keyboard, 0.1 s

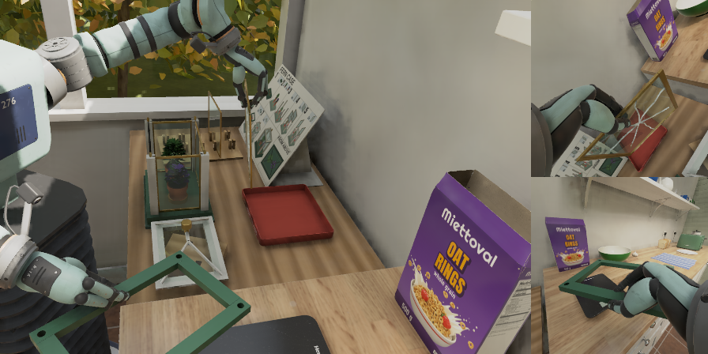R -159 436 381, 58 69 43, 70 -16 -69, 3, tips 10 25 104, 13 52 105, 5 30 62. L -7 325 799, 0 100 -3, -100 0 0, 0, tips 13 -33 104, 16 -44 103, 4 -43 101. Base. Camera 712, 5 53 85, 100 -9 0

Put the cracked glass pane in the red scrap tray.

R> x3 L> d1 f1 w2
